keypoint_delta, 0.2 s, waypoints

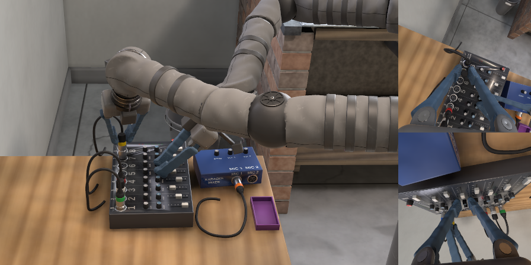R -51 844 1174, -65 76 -5, 8 0 -100, 17. L -149 798 1229, -13 90 42, 96 0 29, 16. Camera 1727, 2 54 84, 100 -4 0

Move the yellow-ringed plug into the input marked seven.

R499508500502502505502502496 L498504501485500496516500505
